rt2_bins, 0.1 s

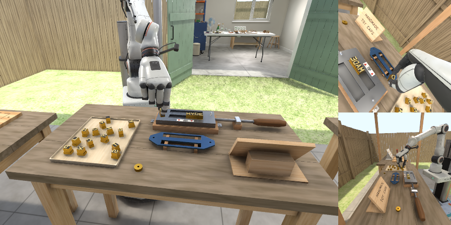R 605 62 962, -2 -1 -100, 100 6 -2, 5, tips 22 47 176, 22 84 178, 9 63 89, -15 60 80, -31 60 72. Base. Camera 1246 -39 1294, -86 17 -47, 20 98 -1

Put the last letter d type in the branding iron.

0 124 139 128 128 129 116 255 128 128 128 128 128 128 128 128 128 128 128 128 128 128 128 128 128 128
